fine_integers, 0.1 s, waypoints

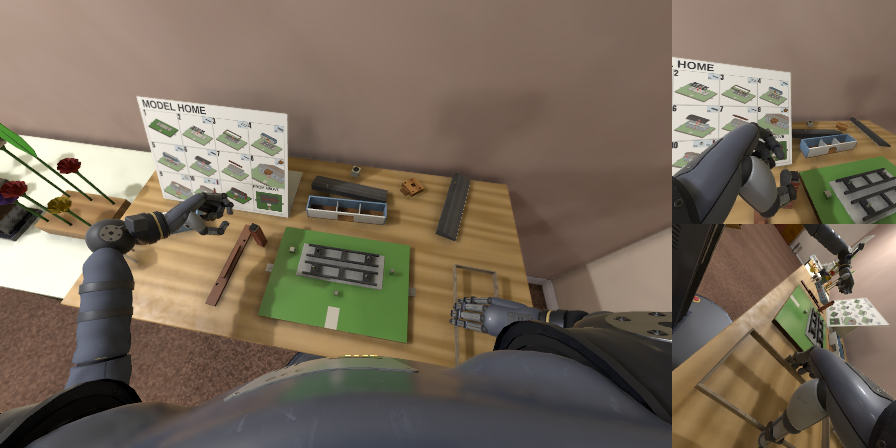R 177 -357 846, 21 -4 -98, 31 95 3, 96, tips 15 -11 123, 21 107 124, 4 105 125, -13 103 121, -28 98 105. L 471 201 953, -8 -75 -66, -95 25 -18, 7, tips 17 -31 107, 18 -63 108, 6 -43 74, -10 -40 66, -21 -39 60. Base. Camera 117 -9 1479, 51 -6 -86, -12 -99 0
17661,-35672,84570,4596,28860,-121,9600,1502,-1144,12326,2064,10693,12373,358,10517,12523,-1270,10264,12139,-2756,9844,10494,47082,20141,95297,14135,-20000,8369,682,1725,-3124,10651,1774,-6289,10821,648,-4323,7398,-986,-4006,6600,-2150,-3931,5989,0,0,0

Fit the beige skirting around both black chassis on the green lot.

18700,-33771,85603,223,29095,717,8735,1505,909,12731,2021,9680,12681,377,9722,12537,-1248,10018,12192,-2748,9900,10489,47032,20106,95242,14131,-20029,8347,763,1726,-3073,10631,1774,-6275,10811,645,-4333,7420,-989,-3997,6598,-2126,-3936,5995,-1,0,0
